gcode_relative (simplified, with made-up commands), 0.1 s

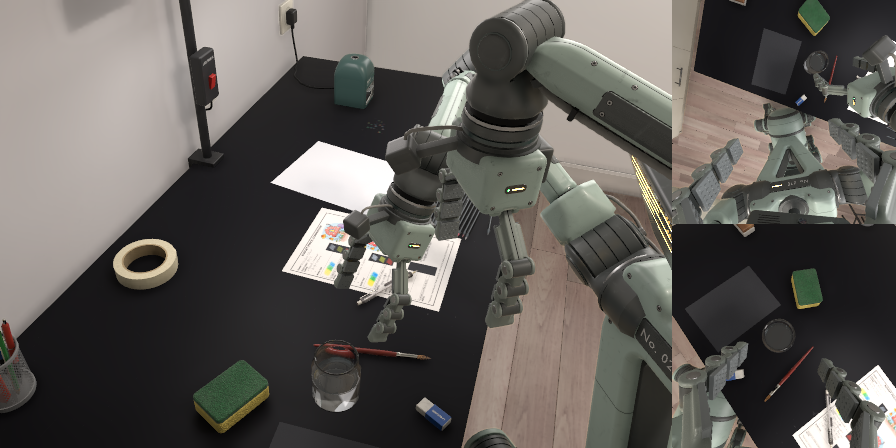R 470 -201 156, 37 8 -93, 17 -98 -2, 100. L 405 -41 349, 0 0 -100, 0 -100 0, 116. Camera 643 355 764, -19 -76 -62, -97 24 1

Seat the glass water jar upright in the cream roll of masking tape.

T1 G91 G1 X0.8 Y2.0 Z-4.2 A1.0 B-3.2 C1.5 S100.0
